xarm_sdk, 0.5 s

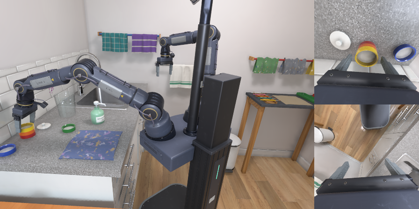R 428 -169 1155, 0 0 -100, 0 100 0, 110. L 476 707 975, 16 19 -97, -78 63 -1, 88. Base. Camera -564 657 1451, 73 -56 -39, -60 -80 3
right.set_servo_cartesian([428.4, -169.0, 1154.6, -179.9, -0.1, 180.0])
right.set_gripper_position(850)
left.set_servo_cartesian([475.8, 707.1, 974.8, -179.7, 14.6, -129.0])
left.set_gripper_position(677)
base.move(0.0, 0.0, 0.0)

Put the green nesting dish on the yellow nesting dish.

left.set_servo_cartesian([468.2, 682.9, 1011.5, -179.7, 14.6, -129.1])
left.set_gripper_position(685)
base.move(0.0, 0.1, 0.0)
